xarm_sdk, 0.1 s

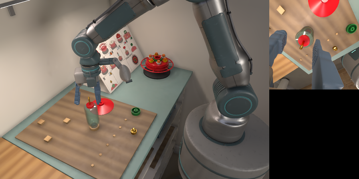R 506 176 164, 0 -1 -100, -81 -58 1, 65. Base. Camera 64 645 694, 39 -69 -61, -88 -48 -1
arm.set_servo_cartesian([505.7, 176.3, 163.8, 179.5, -0.3, -54.4])
arm.set_gripper_position(618)
base.move(0.0, 0.0, 0.0)

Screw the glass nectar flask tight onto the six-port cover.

arm.set_servo_cartesian([501.4, 176.4, 149.5, 179.5, -0.3, -54.4])
base.move(0.1, 0.0, 0.0)
